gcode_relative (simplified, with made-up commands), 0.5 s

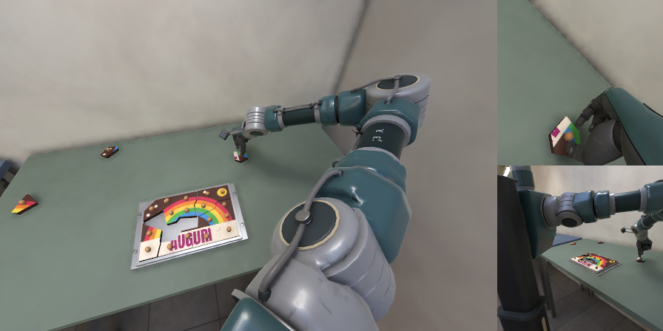R 441 -500 49, 0 1 -100, 88 -48 0, 14, tips 15 26 125, 15 68 125, 6 43 74, -10 41 66, -22 39 60. Base. Head -55 49. Camera 97 -70 581, 38 -54 -75, -82 -57 0

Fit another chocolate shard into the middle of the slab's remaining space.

G91 G1 X0.6 Y-0.7 Z-11.3 A-0.6 B0.2 C0.0 S11.4
M100 (thumb) -0.1 4.1 0.0
M100 (index) 0.3 -3.1 -0.4
